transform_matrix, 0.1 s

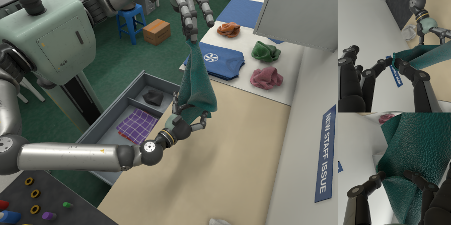R 712 21 1065, 24 97 -9, -97 24 0, 36, tips 0 -28 145, 23 103 129, 0 26 147, -23 102 129. L 667 34 1330, 53 -62 -58, -37 45 -81, 0, tips 0 8 146, 23 -77 145, 0 -9 148, -23 -77 145. Base. Camera 832 -357 1592, -32 49 -81, 87 49 -4
right matrix: -0.019 -0.971 0.238 0.712 -0.089 0.239 0.967 0.021 -0.996 -0.003 -0.091 1.065; gripper: 0.036; thumb: 0.000 -0.028 0.145; index: 0.023 0.103 0.129; middle: 0.000 0.026 0.147; ring: -0.023 0.102 0.129
left matrix: -0.763 -0.374 0.528 0.667 -0.647 0.445 -0.619 0.034 -0.003 -0.814 -0.582 1.330; gripper: 0.000; thumb: 0.000 0.008 0.146; index: 0.023 -0.077 0.145; middle: 0.000 -0.009 0.148; ring: -0.023 -0.077 0.145
base: 0.000 0.000 0.000

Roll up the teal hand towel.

right matrix: -0.019 -0.971 0.237 0.711 -0.089 0.238 0.967 0.022 -0.996 -0.003 -0.091 1.078; index: 0.023 0.103 0.130
left matrix: -0.762 -0.375 0.528 0.667 -0.647 0.445 -0.619 0.034 -0.003 -0.813 -0.582 1.330; thumb: 0.000 -0.017 0.131; middle: 0.000 0.031 0.121; ring: -0.023 -0.078 0.145
